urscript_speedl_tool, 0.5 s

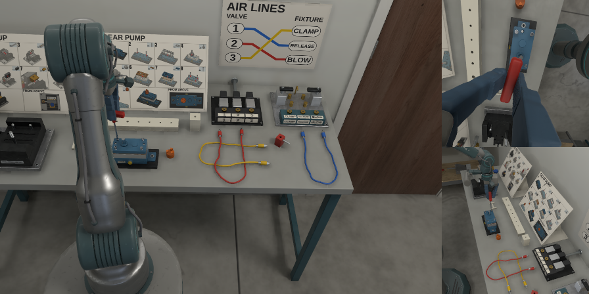R -304 876 927, 1 100 -1, -13 -1 -99, 17. Camera 1928, 4 73 68, 100 -6 0

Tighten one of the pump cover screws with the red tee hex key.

speedl(in_tool([-0.015, -0.009, 0.000, 0.00, -0.01, 2.16]), a=5)
rq_move(255)
